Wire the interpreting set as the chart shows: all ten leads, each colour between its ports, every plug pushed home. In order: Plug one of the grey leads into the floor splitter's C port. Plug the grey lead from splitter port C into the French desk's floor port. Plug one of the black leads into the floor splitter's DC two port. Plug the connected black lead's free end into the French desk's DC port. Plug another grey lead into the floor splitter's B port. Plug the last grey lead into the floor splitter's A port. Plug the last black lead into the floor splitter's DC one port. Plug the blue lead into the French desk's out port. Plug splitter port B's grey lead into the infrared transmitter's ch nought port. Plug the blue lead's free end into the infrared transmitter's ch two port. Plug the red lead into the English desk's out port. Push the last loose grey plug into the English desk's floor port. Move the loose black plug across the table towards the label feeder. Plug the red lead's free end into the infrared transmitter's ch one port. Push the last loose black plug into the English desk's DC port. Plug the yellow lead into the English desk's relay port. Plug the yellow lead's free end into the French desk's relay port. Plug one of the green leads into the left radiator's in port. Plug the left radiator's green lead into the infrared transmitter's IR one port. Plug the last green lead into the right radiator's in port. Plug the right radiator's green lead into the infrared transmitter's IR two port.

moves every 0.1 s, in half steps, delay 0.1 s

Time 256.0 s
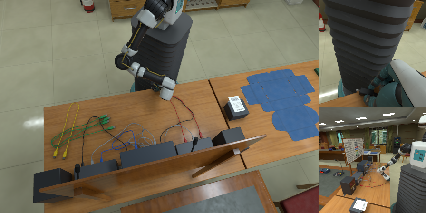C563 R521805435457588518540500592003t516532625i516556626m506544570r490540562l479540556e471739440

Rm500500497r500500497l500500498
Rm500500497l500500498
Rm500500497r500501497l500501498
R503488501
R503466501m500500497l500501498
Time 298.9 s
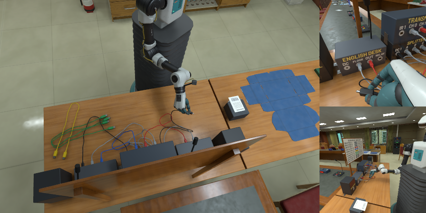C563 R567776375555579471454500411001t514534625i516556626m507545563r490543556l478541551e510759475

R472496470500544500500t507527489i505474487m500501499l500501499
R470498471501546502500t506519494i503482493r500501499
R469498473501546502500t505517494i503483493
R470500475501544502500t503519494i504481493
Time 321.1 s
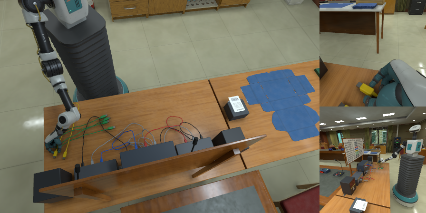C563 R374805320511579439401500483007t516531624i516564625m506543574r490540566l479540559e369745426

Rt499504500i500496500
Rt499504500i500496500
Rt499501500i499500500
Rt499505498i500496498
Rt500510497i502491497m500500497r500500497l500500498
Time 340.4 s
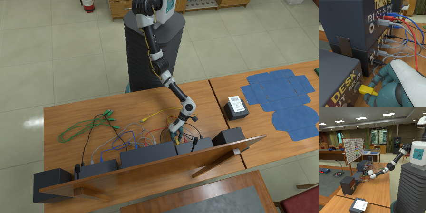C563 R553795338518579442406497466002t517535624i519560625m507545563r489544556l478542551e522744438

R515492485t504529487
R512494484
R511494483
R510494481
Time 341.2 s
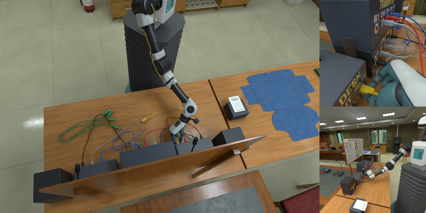C563 R554795335518579442406496466002t515536624i516560625m507545563r489544556l478542551e526741435

hold
R505494497
R501494502
R497494506
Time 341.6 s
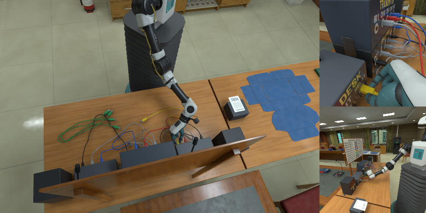C563 R554795335518579442406497466002t515536624i516560625m507545563r489544556l478542551e525742436

R496494509
R496494509
Rt503526488i505474488
Rt503528487i505472487
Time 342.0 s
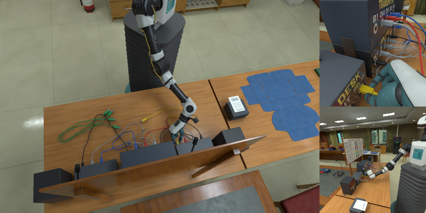C563 R554795335519579441406497466002t516535624i516560625m507545563r489544556l478542551e523743437

Rt503529486i506471486
hold
Rt501516494i502484494
Rt499500500i501500500
Rt500498500i500502500
Rt500496500i500504500
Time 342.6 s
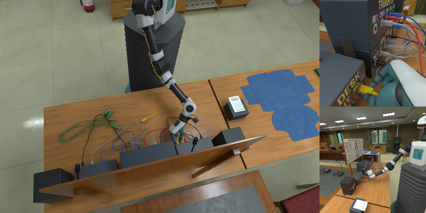C563 R553795336519579441406497465004t516534624i516561625m507545563r489544556l478542551e523744437

Rt500493500i500507500m500500502r500499502l500500501
Rt499492500i499506500m500497504r500498505l501497503
Rt499495500i499502500m500498507r500499504l501499504
Rt499499500i499500500m500499507r501498506l501498506
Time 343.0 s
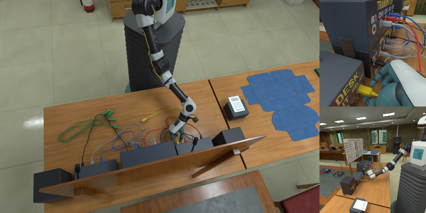C563 R553795336519579441406497466014t516526624i515568625m507543566r489542559l478540553e523744437

Rm500500503r500500504
Rm500500502r500500502l501499504
Rm500500502r500500502
hold
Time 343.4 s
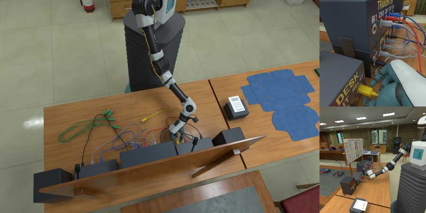C563 R553795336519579441406497466014t515526624i515568625m507542572r490541565l479539559e523744437

Rl500500501
R500494504m499501502r500499501
R497480511
R495464523r500499501
R489450542m500501501
R483448561
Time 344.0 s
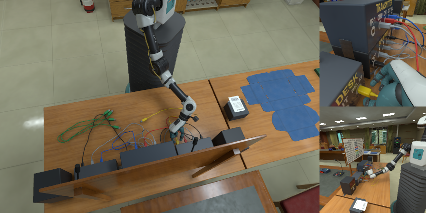C563 R553791338519579441406497466014t515526624i515568625m506543573r490540566l478539560e519747440

R479448582
R474450594500502500500
R468456588502512499500
R460464572504524498500
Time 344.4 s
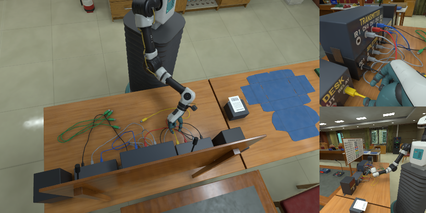C563 R549782353519579441406497466014t515526624i515568625m506543574r490540566l478539560e509754450

R459476545506534499500
R458486528508538498500
R460490515508540498500
R461490512506542499500
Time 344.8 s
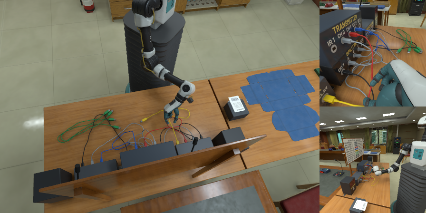C563 R540778362508581442401500486014t515526624i515568625m506543574r490540566l478539560e508754450

R466490512507538501500
R468492513505534502500
R474492510504526500500
R480494509503520501500
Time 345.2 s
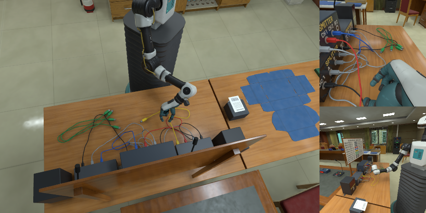C563 R533777364494583445400500510014t515526624i515568625m506543574r490540566l478539560e510752446

hold
R497496504
hold
hold
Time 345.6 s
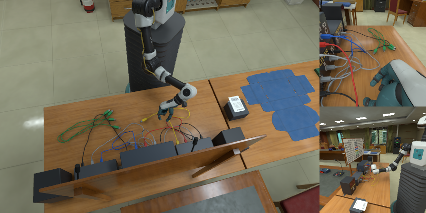C563 R531777364491584446401500516014t515526624i515568625m506543574r490540566l478539560e510752445

B502502496
B506510486
B513520470
R506494506500500500500 B520530454
B526538441
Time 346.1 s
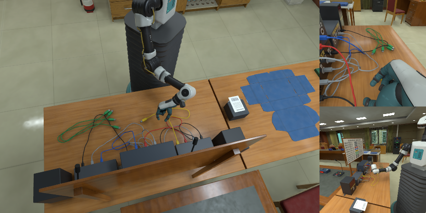C563 R527777366488584447402500522014t515526624i515568625m506543574r490540566l478539560e513752449

B530544431
B533547426
R501500497 B533547426
B532546429
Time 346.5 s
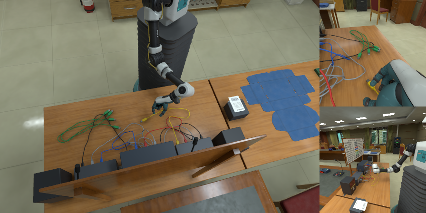C563 R519777375478584450408500540014t515526624i515568625m506543574r490540566l478539560e520752459

B529541435
B524534446
B517525461
B509515477
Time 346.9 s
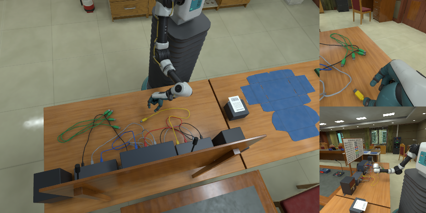C563 R513777383470584455417500555014t515526624i515568625m506543574r490540566l478539560e527751466

hold
hold
hold
hold
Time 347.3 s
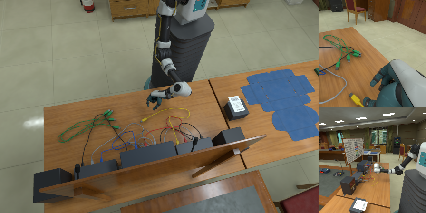C563 R511777385469584456418500558014t515526624i515568625m506543574r490540566l478539560e527751466

hold
hold
hold
hold
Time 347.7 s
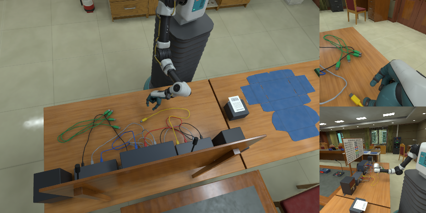C563 R512777385469584456418500557014t515526624i515568625m506543574r490540566l478539560e528751466

hold
R494514497
R490532490
R480556479500498500500
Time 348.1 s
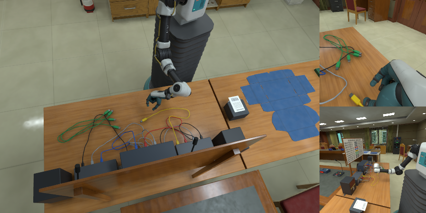C563 R511779384469584456418500557014t515526624i515568625m506543574r490540566l478539560e527751466

R474570473
R469580472500496500500
R472580474
R481570481
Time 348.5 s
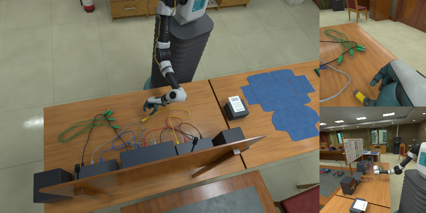C563 R505795378469584455417499556014t515526624i515568625m506543574r490540566l478539560e527750463

R491556491
R497542499
R501530502
R501516502
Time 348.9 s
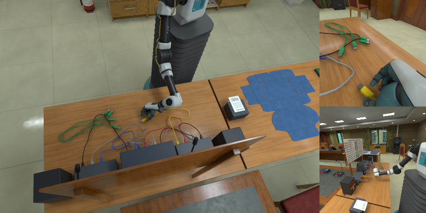C563 R504804377469584455417500556014t515526624i515568625m506543574r490540566l478539560e529749461

hold
hold
Rt499504500i500496500
hold
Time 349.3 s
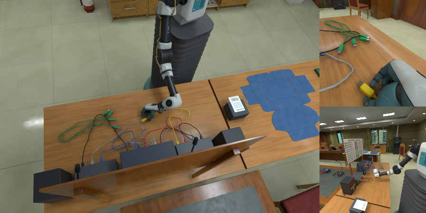C563 R504805377470584455417500556014t516527624i515567625m506543574r490540566l478539560e530748461

Rt499505500i500496500
Rt499505500i500495500
Rt499505500
Rt499505500i501495500
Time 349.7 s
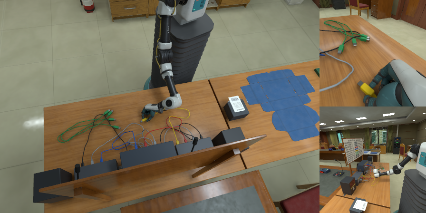C563 R504805376470584455417500556007t516531625i515562626m506544574r490540566l478539560e530748461

Rt499502499i500498499
Rt499507498i501494498m500500499r500500499l501500499
Rt500512496i502490496m500500497r500500497l501500497
Rt500514495i502488496
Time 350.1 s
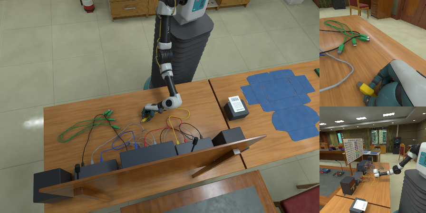C563 R504805376470584455417500556004t516533624i516560625m506544572r490540564l479539558e530748461

Rm500500497r500500497
Rm500500497r500500497l501501497
Rt500508498i501493498m500500497
Rt500504499i500496499m500500497r500500497
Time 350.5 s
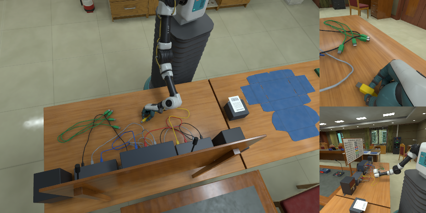C563 R504805377470584455417500556004t516533624i516560625m506544569r490540561l479540555e530748461

Rm500500497r500501498l500501498
R501498502m500500497
R501486502t500509498i501491497r500501499
R501466502t501513496i502486495m500500498r500501499l500501499
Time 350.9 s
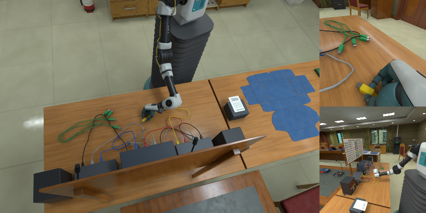C563 R504804377470584455417500556004t515533624i516560625m506544566r490541559l479541553e530749461

R497442499498496501500t501514496m500501498r500501498
R495428498500494500500t502514496m500501498l500501499
R486430492500484500500r499501498l500501499
R474444482500474500500m500500499
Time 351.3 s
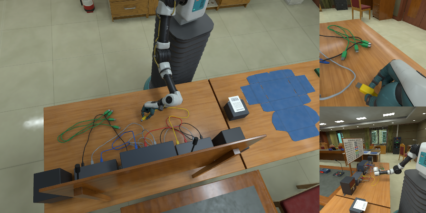C563 R503794376472584454415500552004t515534624i516560625m506545564r490542557l479542552e525750463

R463464475500464500500
R460478469500458500500
R459486467500458500500
R460488469498458501500
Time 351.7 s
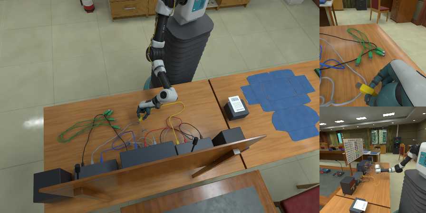C563 R496789370484584448404500529004t515534624i516560625m506545563r490542556l478542551e513749466

R459488467498458501500t503513496m500500499r500501499l500500499
R460490469498458501500t503515495i503485495
R459488467500456500500t503518493i503482493
R460490469501456502500t503521492i504479492
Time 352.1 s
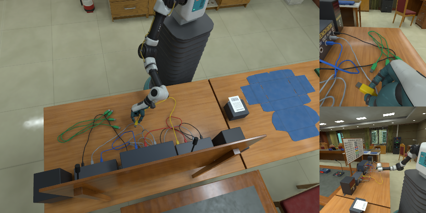C563 R488788362501584446400500498003t516534624i516560625m507545562r490543556l478542551e501746468

R459488467499456503500t503524490i504476490
R461490467499458503500t504526489i505473488
R462488468498460501500t504529487i504471485
R464490472498462501500
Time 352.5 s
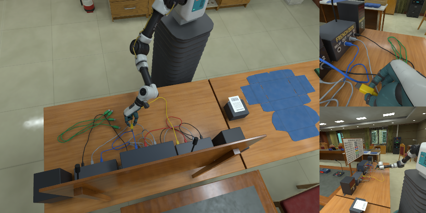C563 R482787357513584447403498474002t516535624i516560625m507545562r490543556l478542551e489741469

R469490476498468501500
R479492482499476503500
R487492489501486502500
R495494496500494500500t504522491i504478490
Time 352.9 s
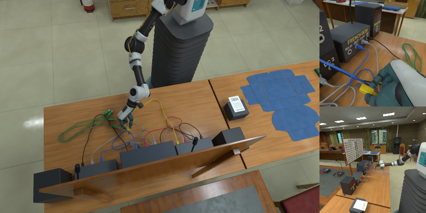C563 R477786353521584450410497457002t516535624i516559625m507545562r490543556l478542551e484736468

Rt503514495i503486495
Rt500514496i501486495
hold
hold
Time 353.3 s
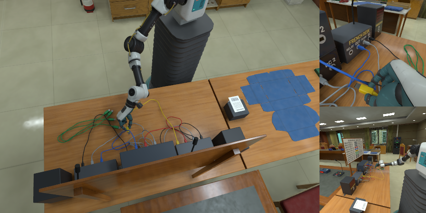C563 R477786352521584450410498457003t514534624i516560625m507545562r490543556l478542551e483736468

hold
hold
R504498503
hold
